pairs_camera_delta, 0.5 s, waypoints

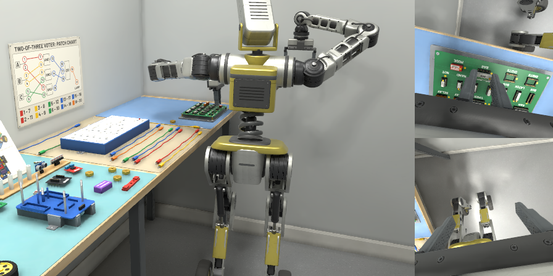R 416 -328 1950, -1 95 30, 98 7 -18, 110. L 52 -177 2133, 7 96 28, -31 28 -91, 26. Base. Camera 536, 2 -95 -30

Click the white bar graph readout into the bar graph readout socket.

R: position x=+0 y=+0 z=+0 rotation rx=+0.1 ry=-0.1 rz=+0.5 | L: position x=-2 y=+13 z=+5 rotation rx=+0.0 ry=+0.1 rz=+0.1 grip=-25 | base forward=+0 left=+0 turn_left=+0.0
